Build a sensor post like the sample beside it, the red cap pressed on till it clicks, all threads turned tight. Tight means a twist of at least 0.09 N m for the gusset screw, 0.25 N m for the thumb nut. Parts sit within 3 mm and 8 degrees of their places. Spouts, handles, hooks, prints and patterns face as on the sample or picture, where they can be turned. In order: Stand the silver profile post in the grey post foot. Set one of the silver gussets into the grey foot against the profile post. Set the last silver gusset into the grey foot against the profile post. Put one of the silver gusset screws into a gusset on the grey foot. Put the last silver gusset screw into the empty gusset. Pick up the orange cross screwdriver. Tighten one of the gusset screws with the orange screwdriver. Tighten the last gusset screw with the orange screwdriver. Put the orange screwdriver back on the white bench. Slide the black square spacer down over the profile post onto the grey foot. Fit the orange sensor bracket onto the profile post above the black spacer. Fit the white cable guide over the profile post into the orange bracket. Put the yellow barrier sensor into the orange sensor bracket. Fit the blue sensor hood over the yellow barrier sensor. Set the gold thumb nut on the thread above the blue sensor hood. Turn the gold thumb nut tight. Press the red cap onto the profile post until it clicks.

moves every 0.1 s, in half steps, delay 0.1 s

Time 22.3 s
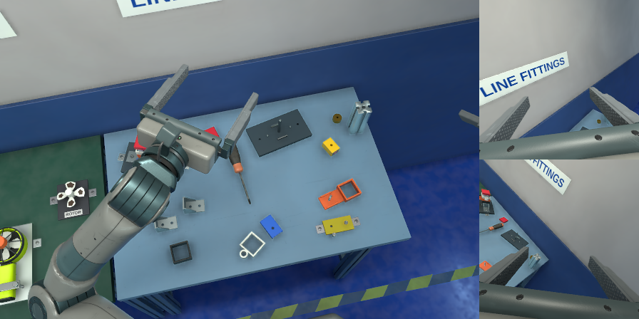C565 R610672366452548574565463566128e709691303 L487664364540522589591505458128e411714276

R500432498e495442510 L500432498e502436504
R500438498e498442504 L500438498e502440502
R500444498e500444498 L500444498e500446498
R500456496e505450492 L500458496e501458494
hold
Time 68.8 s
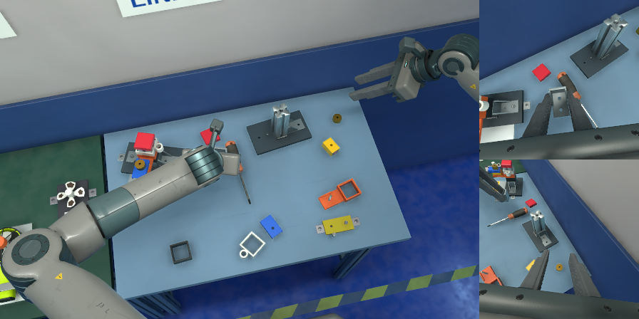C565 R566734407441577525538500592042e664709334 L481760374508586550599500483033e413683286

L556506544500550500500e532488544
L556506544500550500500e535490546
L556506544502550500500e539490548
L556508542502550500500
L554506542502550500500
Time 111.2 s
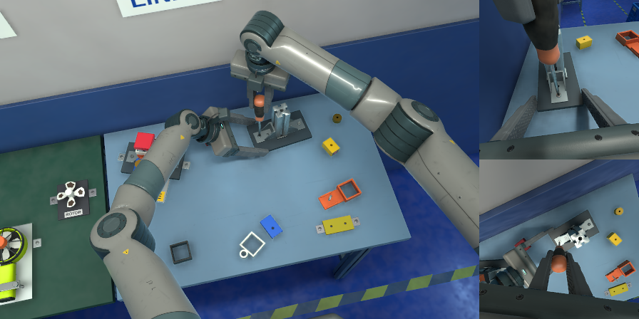C565 R506738397500600500590500457027e575685348 L507778397570567524533500405094e439706302

R504506496498644500500
R504506496500606500500
R504506496500562500500
hold
hold
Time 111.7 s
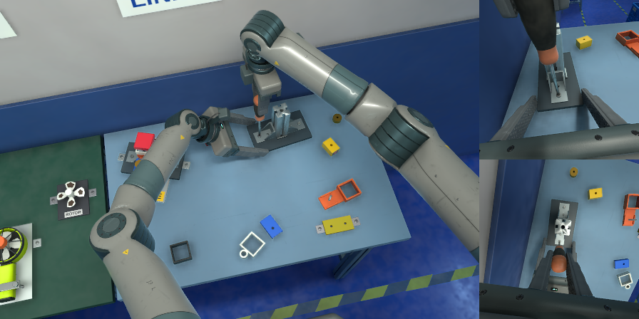C565 R507738397500600500528500404027e573687346 L507778397570567524533500405094e439707302

hold
hold
R504496496
R502490496500492500500
R502488496500456500500e501476506
R500488496500412500500
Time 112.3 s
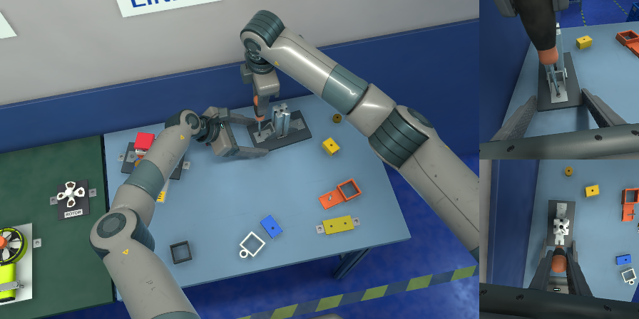C565 R507738398500600500525500403027e573688346 L507778397570567524533500405094e439707302

R500490496500380500500
R501494494500364502500
R502496496500358502500
R502496496500356502500
R503498494500354500500
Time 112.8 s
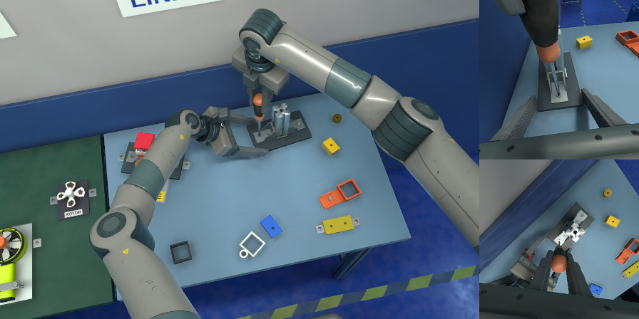C565 R506737397500600500584500446027e575683348 L506778397570567524532500405094e439706302

R503496494500354500500
R503496494500354502500
R503496494500356502500
R505498494500356502500e500494500
R505496494500354500500
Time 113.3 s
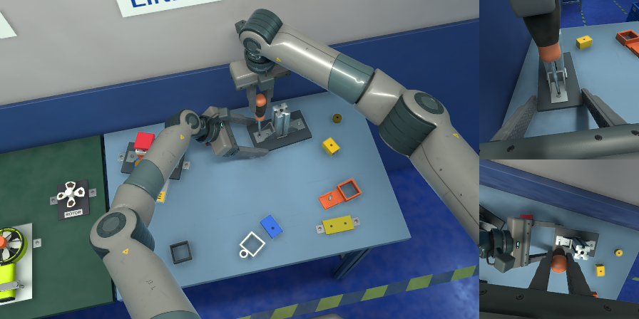C565 R506737397500600500591500542027e577680350 L506778397570567524533500405094e439706302

R505496494500354500500
R504496496500354500500
R504496496500356502500
R506498497500356502500
R506498497500354502500
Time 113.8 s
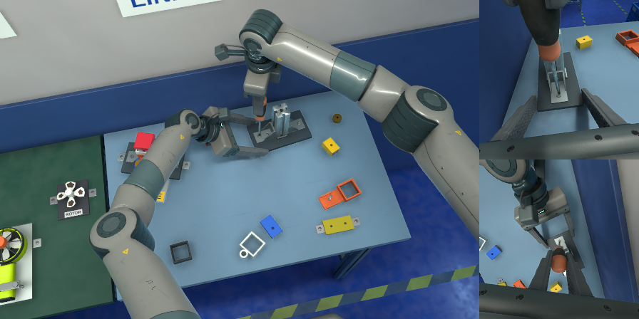C565 R506737397500600500514500599027e578677350 L507778397570567524533500405094e439706302

R504496496500354500500
R504496496502354500500
R504496496500354500500
R506498499500354500500e492496497
R506498499500356500500
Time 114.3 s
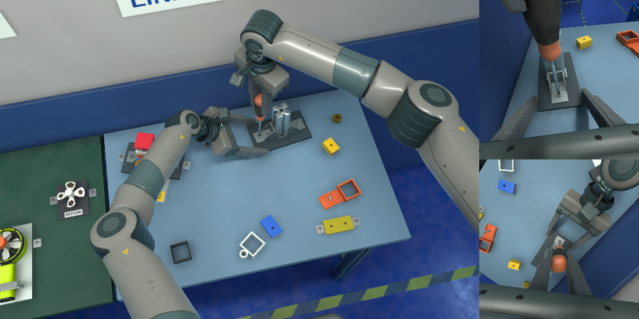C565 R507737397500600500424500565027e579675351 L507778397570567524533500405094e439706302

R504498498500356502500
R504498498500362502500
R504496498500398500500
hold
hold
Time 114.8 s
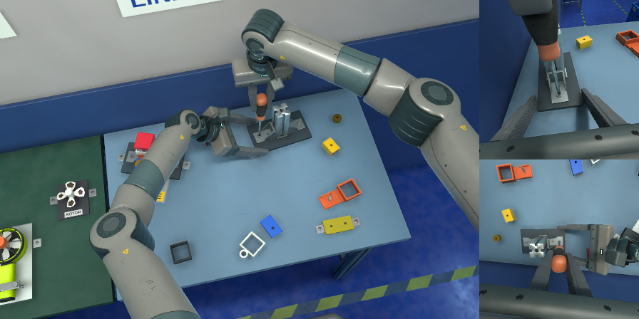C565 R507737397500600499403500477027e580674351 L507778397570567524533500405094e439706302

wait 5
R504496496
hold
hold
R504504496
R504512496500506502500
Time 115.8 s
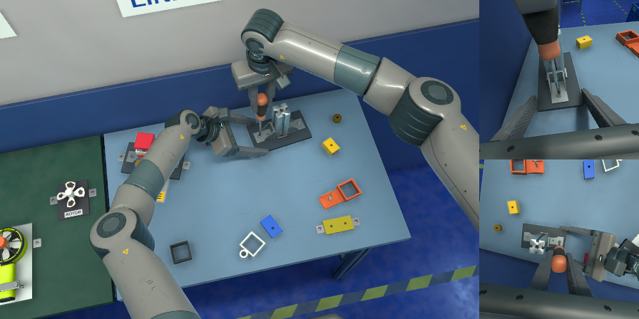C565 R507737397500600499405500467027e580673351 L507778397570567524533500405094e439706302

R505514494500544500500
R503510494500586500500
R503510494500622500500
R502510496500638500500
R502510496500644500500e491522493
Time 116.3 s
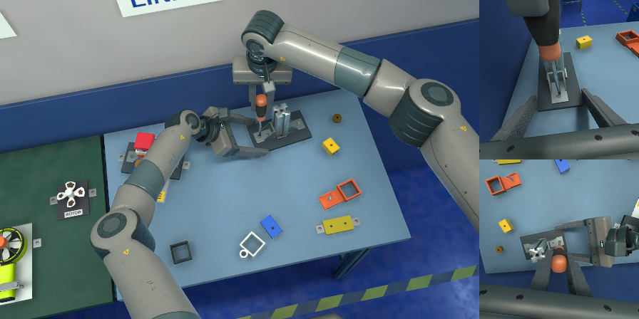C565 R507738397500600500401500512027e580674351 L507778397570567524533500406094e439707302

R502512496500646500500
R502512496500646500500
R504512496500646500500
R504512496500646498500
R504512496498648498500
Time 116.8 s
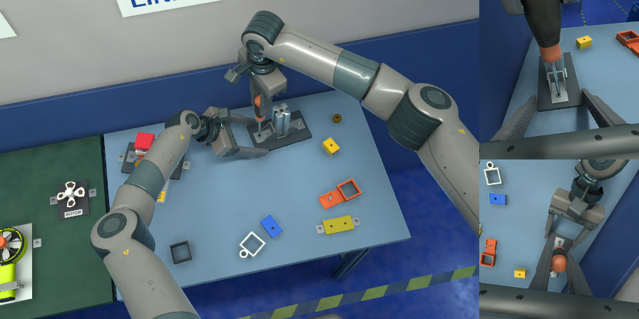C565 R507738396499600500455500589027e579677351 L507778397570567524533500406094e439707302

R504512496498648498500
R504512496498648498500e481520490
R504512496498646498500e481522488
R504512496498642498500
R504512496498618498500
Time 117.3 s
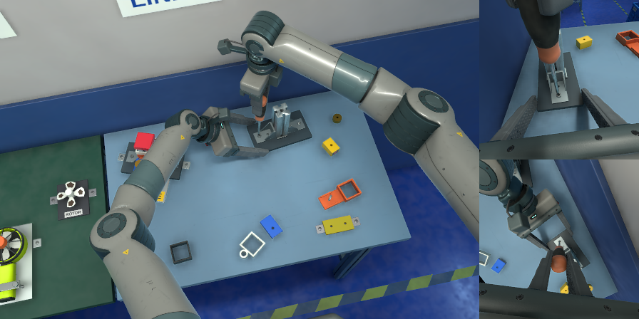C565 R506738397499600500551500586027e579679350 L507778397570567524533500406094e439707302

R504512496498590498500
R505512494498566498500
R505512494498554498500
R507512495498550500500
R507512495496550500500
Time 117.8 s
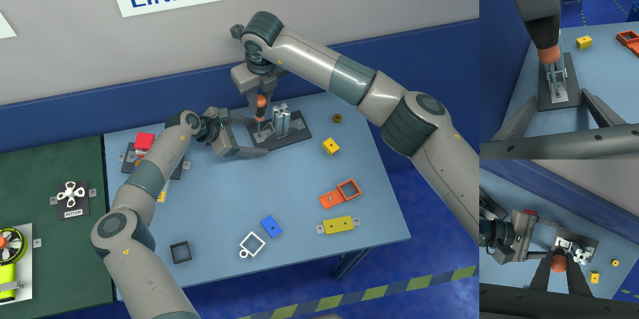C565 R506738397499600501589500545027e577681349 L507778397570567524533500406094e439706302

R507512495496550500500
R505512494496550500500
R505512494496550498500
R505512494496548498500
R505512494496548500500
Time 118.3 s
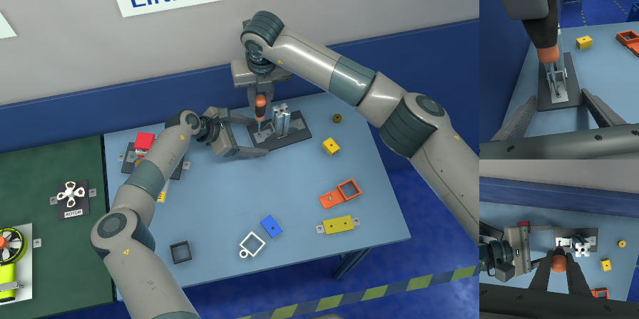C565 R506738397499600501599501513027e577681349 L507778397570567524533500406094e439706302

R505512494496554500500
R505512494496580500500
R505512494496608500500e483518488
R505512494496630500500
R505512494498640500500
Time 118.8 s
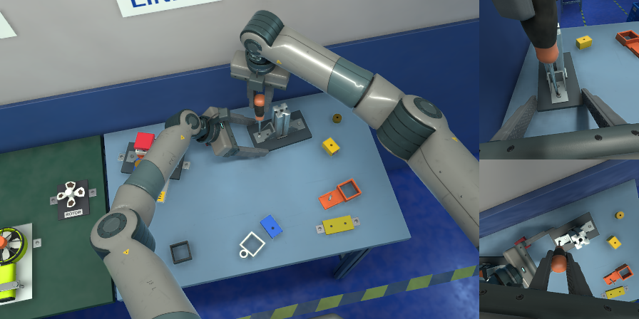C565 R506738397500600501593501462027e576682349 L507778397570567524533500406094e439706302

R505512494498644500500
R505512494498638502500
R507512495498602502500
R505512494498560502500
hold
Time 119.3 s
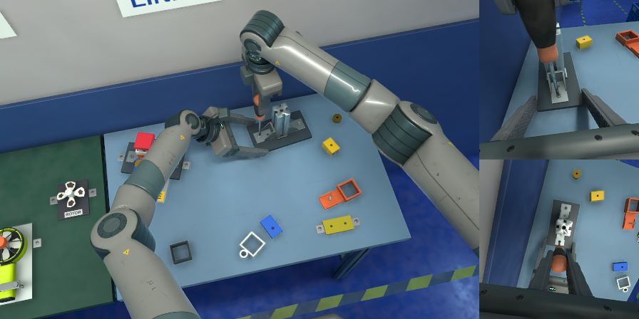C565 R507738397500600501531501405027e575685347 L507778397570567524533500405094e439707302

hold
hold
hold
R502502496
R502492496498494502500
R502490496498456502500
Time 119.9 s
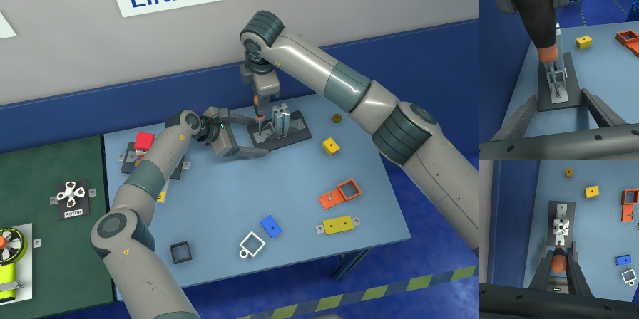C565 R507738397500600501525501403027e574686347 L507778397570567524533500405094e439707302

R502488496498412502500
R503490494500378500500
R503494494500364500500e498484500
R501496494502358500500
R501496494500356502500
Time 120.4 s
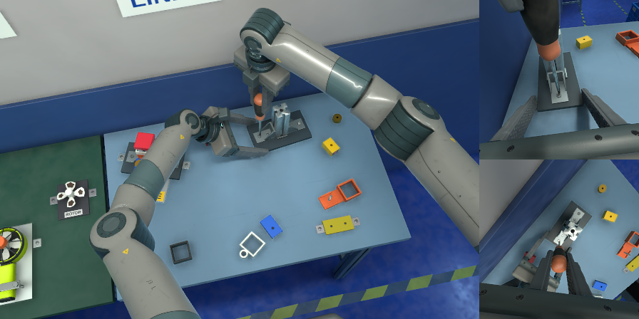C565 R507737397500600499578499438027e575683348 L506778397570567524533500405094e439706302

R500496496500354502500
R502496496500354502500
R502496496502354502500
R503498494502356500500
R505498494500356500500
